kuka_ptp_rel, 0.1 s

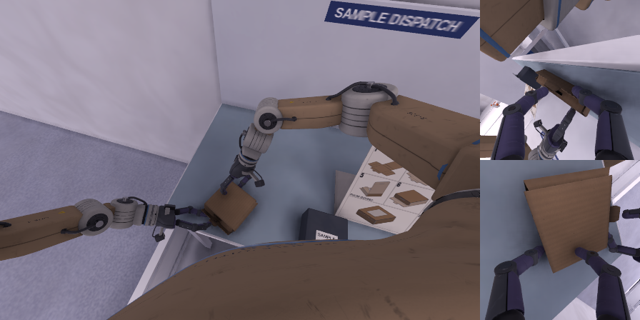R joints 66 21 -94 83 -59 -5 41, 346 -81 40, -10 36 -93, -26 89 37, 49, tips 0 -33 146, 0 32 146. L joints 56 28 -115 77 -8 33 -10, 274 36 30, -22 -86 -46, 79 12 -61, 38, tips 0 28 146, 0 -27 147. Torso joints 638. Base. Head -18 57. Camera 82 -21 644, 51 -17 -84, -31 -95 0

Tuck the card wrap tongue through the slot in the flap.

R: PTP_REL {A1 0.06, A2 0.05, A3 0.05, A4 0.16, A5 -0.08, A6 -0.02, A7 0.12}
R: GRIP(49.8)
R: SET_thumb({thumb_x 0.0, thumb_y -1.1, thumb_z -0.9})
L: PTP_REL {A1 2.39, A2 -0.88, A3 -2.79, A4 1.16, A5 0.77, A6 -1.37, A7 -0.55}
L: GRIP(22.6)
